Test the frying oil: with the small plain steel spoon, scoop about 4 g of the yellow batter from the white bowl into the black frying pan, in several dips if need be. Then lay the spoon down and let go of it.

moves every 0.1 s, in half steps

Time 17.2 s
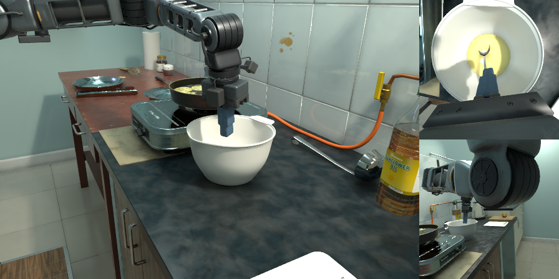C522 R516569435508599511580500440000e456498497

R495506503488500503526
R489518505477500506500
R486526509467498509500
R485528507462498509500
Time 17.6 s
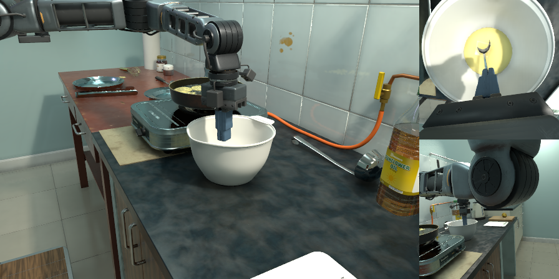C522 R515573435505600497581494441001e455502505

R488528508464498508500
R488528503470500507500
R492530497483500506500e492534526
R495532494493500503500e497522503
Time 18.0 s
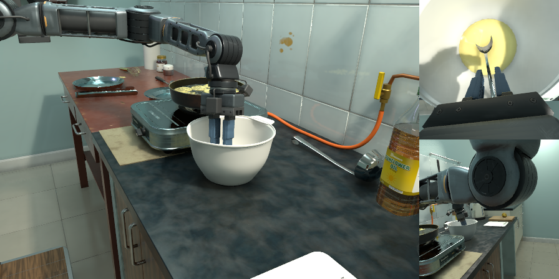C522 R513580436500597476582486444026e454512515

R497526493
R497520495
R498508496
hold
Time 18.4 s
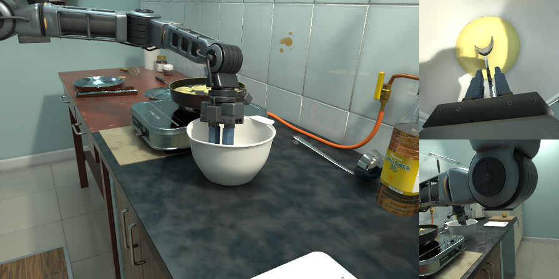C522 R513584435499597476582487444026e454514514

hold
hold
hold
hold
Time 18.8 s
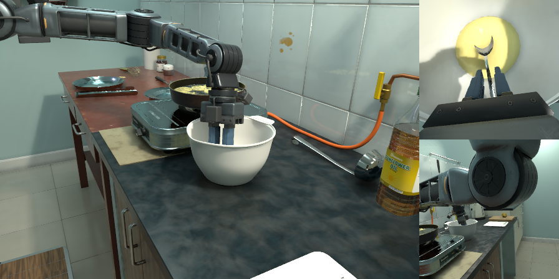C522 R513584435499597476582487444026e454514514

R499496498
hold
hold
hold
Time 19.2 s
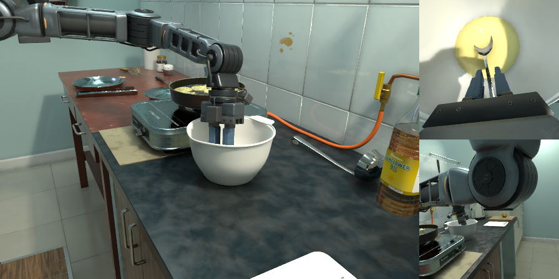C522 R513584435499597476582487444026e454514514

R496496502499498498496
R496496502499498498492
hold
hold
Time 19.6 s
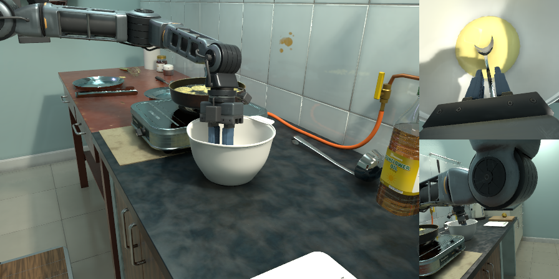C522 R513584435500597475582486445026e454514515

hold
R498498501500500500492
hold
R497496499500500500496
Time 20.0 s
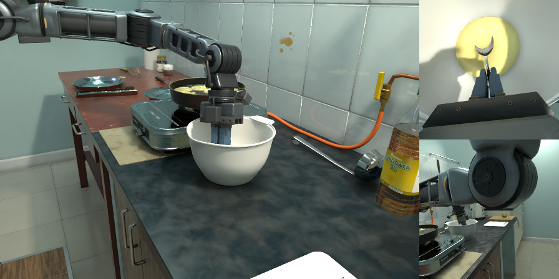C522 R513584435500597475582486445010e454514515

R497496499
hold
hold
R498496501502500499497
